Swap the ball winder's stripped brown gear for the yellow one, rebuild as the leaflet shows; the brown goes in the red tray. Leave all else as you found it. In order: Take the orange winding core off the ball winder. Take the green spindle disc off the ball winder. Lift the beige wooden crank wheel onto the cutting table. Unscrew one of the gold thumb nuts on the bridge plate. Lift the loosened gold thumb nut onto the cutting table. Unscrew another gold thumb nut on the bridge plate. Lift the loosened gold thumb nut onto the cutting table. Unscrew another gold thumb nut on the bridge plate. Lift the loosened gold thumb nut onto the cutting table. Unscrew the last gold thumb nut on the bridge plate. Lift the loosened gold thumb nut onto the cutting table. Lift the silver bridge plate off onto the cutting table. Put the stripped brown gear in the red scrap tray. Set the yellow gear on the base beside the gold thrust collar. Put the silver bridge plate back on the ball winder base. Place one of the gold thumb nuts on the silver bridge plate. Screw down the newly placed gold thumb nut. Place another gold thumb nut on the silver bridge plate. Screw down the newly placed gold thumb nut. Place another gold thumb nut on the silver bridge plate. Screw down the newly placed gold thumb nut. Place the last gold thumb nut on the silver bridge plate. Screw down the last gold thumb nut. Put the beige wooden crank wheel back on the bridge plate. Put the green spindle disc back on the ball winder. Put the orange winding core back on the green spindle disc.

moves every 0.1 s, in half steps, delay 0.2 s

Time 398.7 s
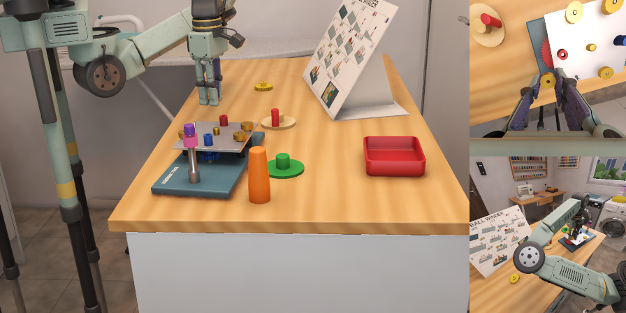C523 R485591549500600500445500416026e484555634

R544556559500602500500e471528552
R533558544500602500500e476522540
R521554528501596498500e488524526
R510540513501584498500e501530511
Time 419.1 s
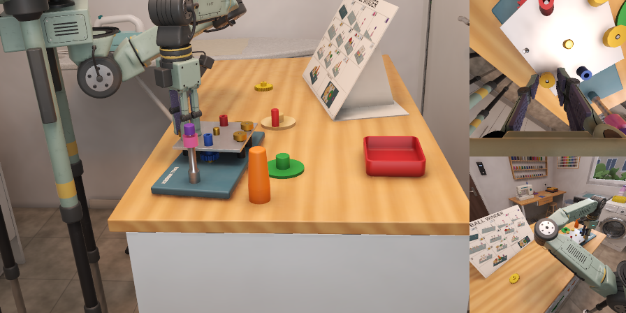C523 R469598519500600500564500423033e491549606

R500500500500594500500e519546487
R501500498500614500500
R500500500501622498500e510528488
R500500500501622498500e505512494
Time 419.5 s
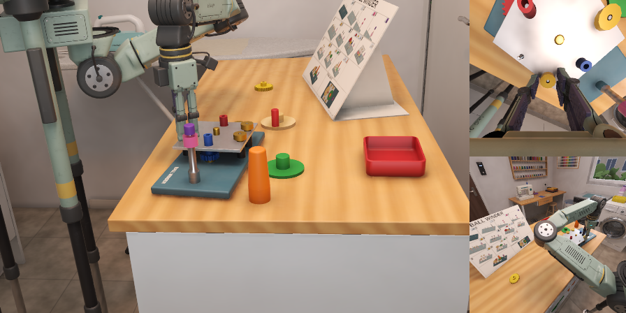C523 R469598519500600499534499406033e493554605

R500500500500622500500e500500497
R500500500500620500500e500500500
R500500500500622500500e500500500
R498500499500622500500e499496502
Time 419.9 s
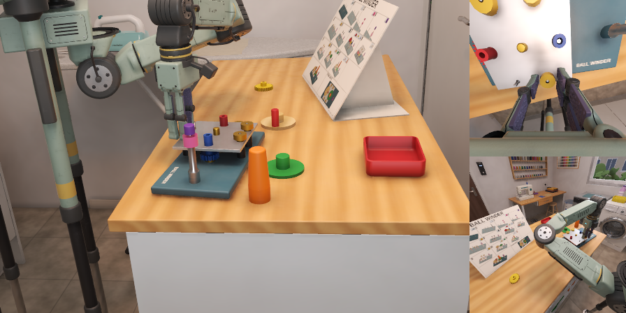C523 R469598519500600500449500414033e494558603

R500500500500622500500e499496502
R500500500500620500500e499496502
R500500500500620500500e499496502
R500500500500622500500e501504498
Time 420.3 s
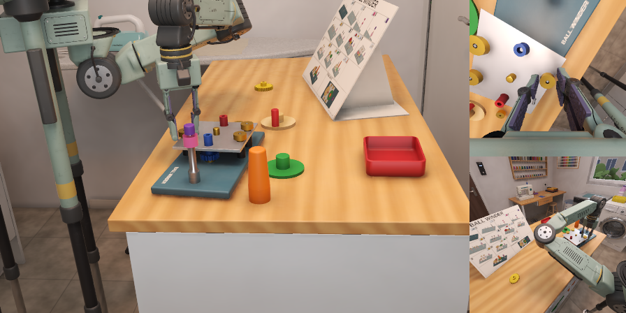C523 R469598519500600500401500487033e494558603

R500500500500620500500e500500500
R500500500500620500500e501504498
R500500500498620499500e500500503
R500500500500624500500e500500500
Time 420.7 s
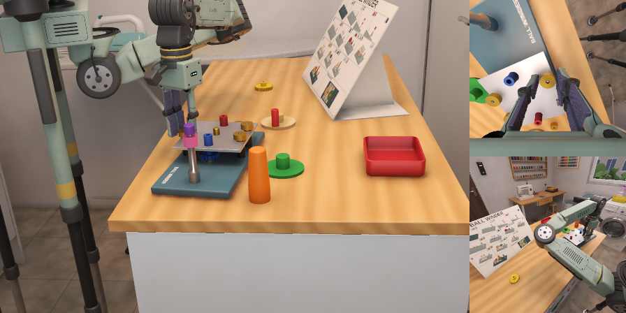C523 R469598519500600500428500569033e494558603

R500500500500620500500e501502498
R500500500500622500500e500500500
R500500500500620500500e501504498
R500500500501622498500e499496502
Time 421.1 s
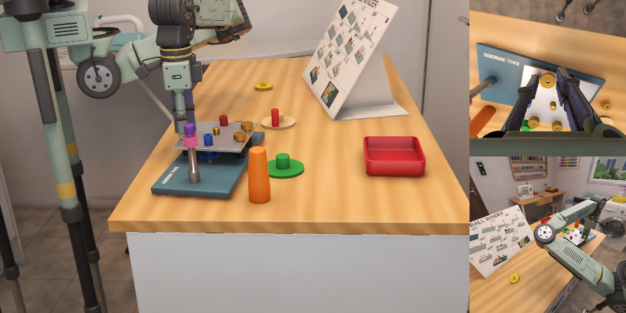C523 R469598519500600500509500600033e494558603

R500500500500620500500e500500500
R500500500500620500500e500500500
R500500500500612500500
R500500500500574500500
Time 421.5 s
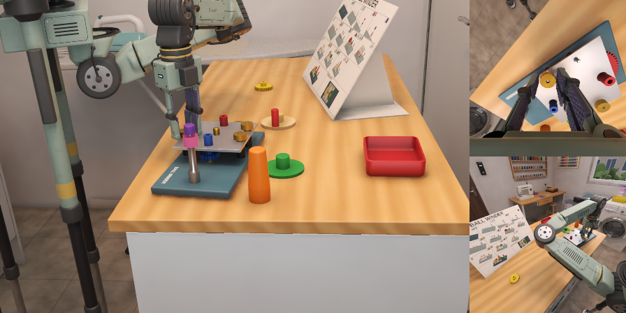C523 R469598519500600500583500555033e494558603

R500502500500526500500
hold
R500500500
R500500500500500500486
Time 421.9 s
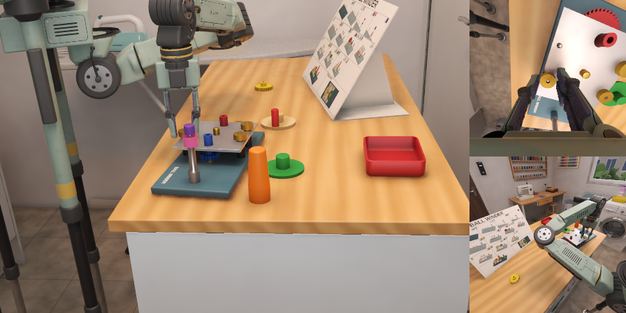C523 R469598519500600500600500505033e495561602

hold
hold
hold
hold
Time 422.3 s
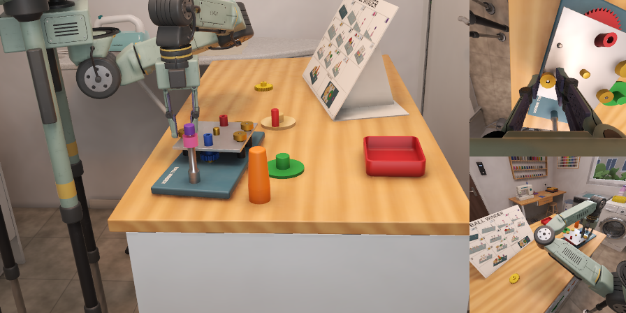C523 R468598519500600500600500505027e495561602

hold
R500500500500500500492
hold
R500500500500492500500
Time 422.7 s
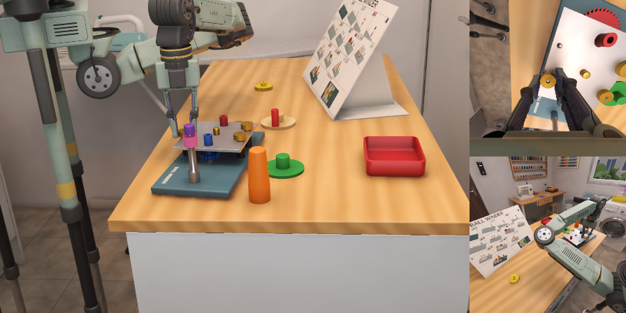C523 R468598519500600500600500505026e495561602

R500500500500450500500
R500500500500404500500e483452517
R500500500500384500500
R500500500500382500500
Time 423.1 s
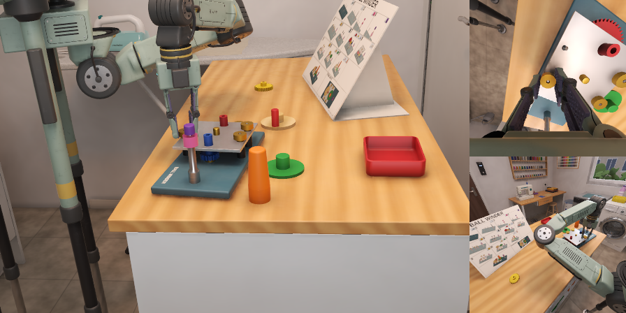C523 R468598519500600500596500530026e495559603

R500500500500378500500e488472508
R500500500500380500500e500498500
R500500500500382500500e499496502
R500500500500380500500e500500500
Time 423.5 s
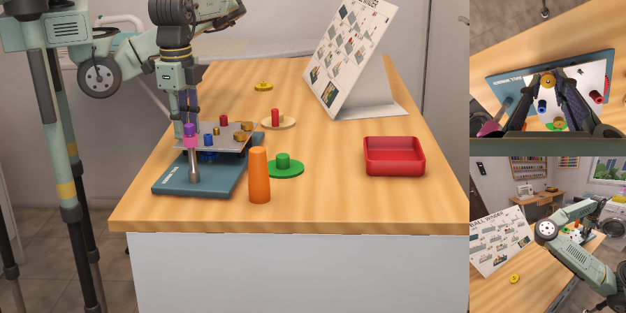C523 R469598519500600500537500593026e491549606

R500500500500380500500e503506500
R500500500499378502500e499498502
R500500500499380502500e499498502
R500500500500380500500e500500500
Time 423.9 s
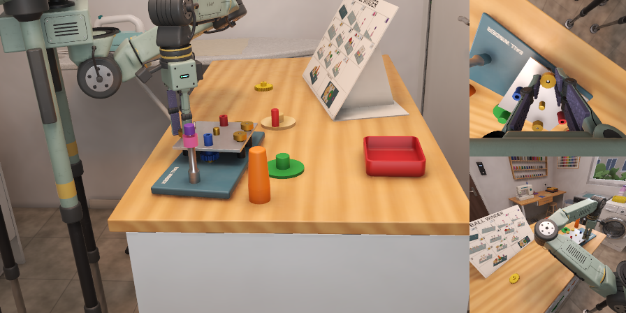C523 R469598519500600500452500587026e491550606

R498500499500380500500e500500500
R498500499500378500500e500500500
R498500499500378500500e499496502
R498500499500380500500e502502501
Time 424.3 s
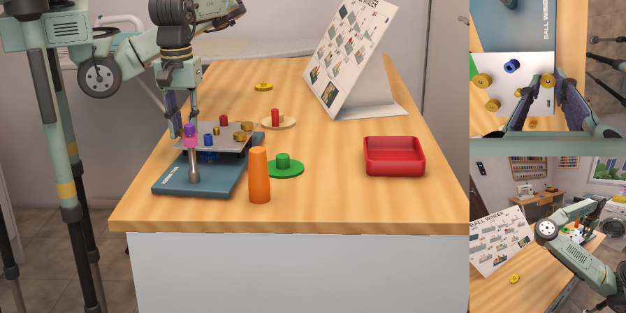C523 R469598519500600500401500516026e491549606

R498500499500378500500e506510500
R498500499500378500500e499498502
R498500499498380499500e499498502
R498500499498378499500e503504500
